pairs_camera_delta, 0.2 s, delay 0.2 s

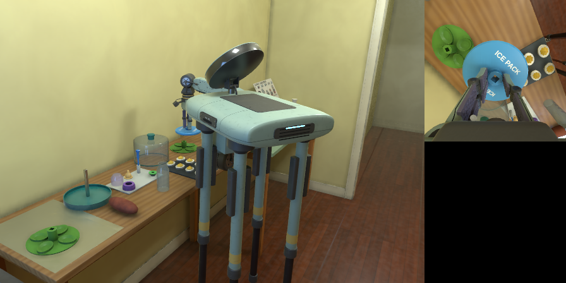R -131 -90 1936, -2 94 33, 44 31 -85, 30. Base. Camera 755, 3 -94 -33

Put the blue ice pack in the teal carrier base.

position x=-66 y=+22 z=-82 rotation rx=-0.5 ry=+2.8 rz=+1.5 grip=-9 | base forward=+0 left=+0 turn_left=+0.0
